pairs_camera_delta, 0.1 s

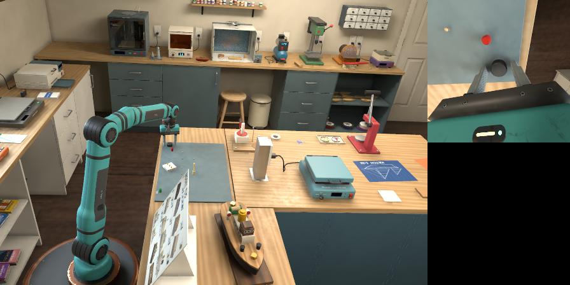R -267 6 2132, -6 86 50, -97 6 -23, 51. Base. Camera 1127, 6 -86 -51

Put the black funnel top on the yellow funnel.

position x=-1 y=+2 z=+1 rotation rx=+0.1 ry=+0.0 rz=+0.0 | base forward=+0 left=+0 turn_left=+0.0
